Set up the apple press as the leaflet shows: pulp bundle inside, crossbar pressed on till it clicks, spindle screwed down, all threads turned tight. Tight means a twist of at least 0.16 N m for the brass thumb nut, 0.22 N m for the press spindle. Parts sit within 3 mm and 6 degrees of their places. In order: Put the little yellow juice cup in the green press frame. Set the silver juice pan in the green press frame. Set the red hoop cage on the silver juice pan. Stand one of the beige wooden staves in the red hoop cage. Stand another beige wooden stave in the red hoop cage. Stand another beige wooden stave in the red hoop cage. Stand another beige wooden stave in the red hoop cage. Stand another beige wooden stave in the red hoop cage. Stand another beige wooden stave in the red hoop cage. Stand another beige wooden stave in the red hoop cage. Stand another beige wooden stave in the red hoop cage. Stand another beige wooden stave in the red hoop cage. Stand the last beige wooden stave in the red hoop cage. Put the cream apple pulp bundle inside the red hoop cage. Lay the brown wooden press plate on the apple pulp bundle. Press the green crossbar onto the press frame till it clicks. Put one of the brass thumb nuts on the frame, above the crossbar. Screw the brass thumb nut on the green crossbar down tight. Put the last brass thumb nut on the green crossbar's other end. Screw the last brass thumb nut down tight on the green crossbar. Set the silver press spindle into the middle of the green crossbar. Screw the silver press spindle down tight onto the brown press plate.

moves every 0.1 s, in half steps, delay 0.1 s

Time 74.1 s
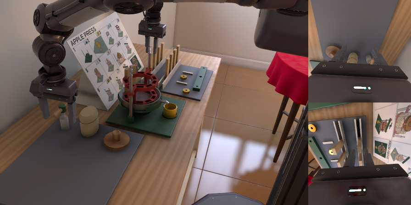C534 R504634554501600500406500534024e568525549 L439632420500600500403500524074e493526381

hold
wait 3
R502498496
hold
hold
hold
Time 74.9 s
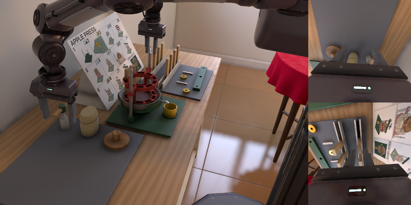C534 R503634553500600500406500534024e568525549 L439632420500600500403500524074e493526381

R501504499
R504514499
R504524499
R504530499
R504526499e493528490
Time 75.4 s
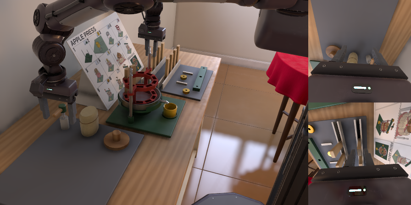C534 R503638553501600500406500534024e567527548 L439632420500600500403500524074e493526381

R504516499e495528494
hold
hold
hold
R503498497499498501485
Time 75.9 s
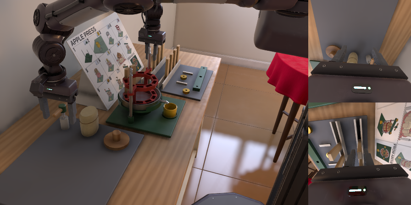C534 R504641553501600500406500534024e567531548 L439632420500600500403500524074e493526380

hold
R501498499500500500500
hold
hold
hold
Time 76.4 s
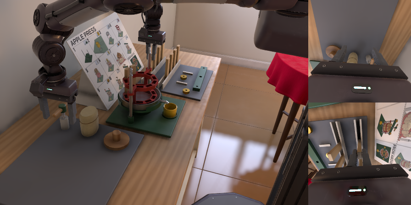C534 R504641553500600500406500533012e567531548 L439632420500600500403500524074e493526380

hold
R504490499
R504478499500500500497
R501456499500502500500
R497436494500504500500
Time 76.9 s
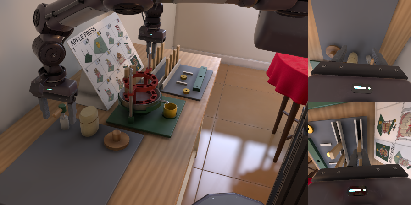C534 R504638553500600500406500534011e568530548 L439632420500600500403500524074e493526380

R484428477500516500500
R472432458500530500500
R465442448500534500500
R466450447500536500500
R472454447500538500500e470488474
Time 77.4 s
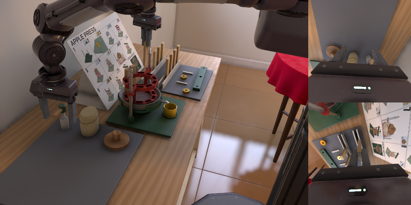C534 R497621544500600500416500554011e567523548 L439632420500600500403500524074e493526381

R478456447500536500500e471484475
R485460446500536500500e473486474
R488460446500536500500e474476472
R492462445500536500500e473474471
R493462443500536500500e480472475
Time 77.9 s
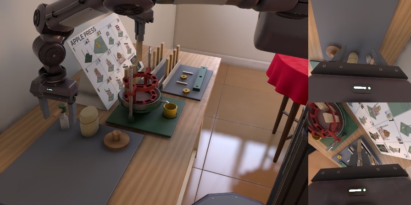C534 R491610529500600500440500580011e561517543 L439632420500600500403500524074e493527380

R499466443500536500500e481470474
R505470444499536499500e484478477
R506468442497536500500e487478480
R512470442500536500500e487480480
R519476441500538500500e489478480
